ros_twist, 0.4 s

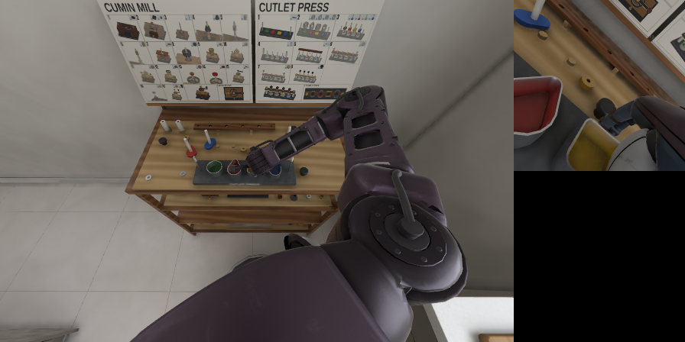R 434 -213 55, 0 2 -100, 87 -50 -1, 52, tips 12 10 105, 20 76 107, 5 73 105, -9 36 47, -19 35 43. Base. Head -30 57. Camera 110 -37 610, 47 -27 -84, -50 -87 0

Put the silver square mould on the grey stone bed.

twist: {linear: {x: 0.000, y: 0.000, z: 0.000}, angular: {x: 0.00, y: 0.00, z: 0.00}}
gripper: {position: 0.058}
thumb: {thumb_x: -0.001, thumb_y: -0.054, thumb_z: 0.005}
index: {index_x: 0.000, index_y: 0.007, index_z: -0.002}
middle: {middle_x: 0.001, middle_y: 0.046, middle_z: 0.005}
ring: {ring_x: 0.000, ring_y: 0.000, ring_z: 0.000}
little: {little_x: 0.000, little_y: 0.000, little_z: 0.000}
cmd_vel: {linear: {x: 0.000, y: 0.000}, angular: {z: 0.000}}
head: {pan: 0.00, tilt: 0.00}
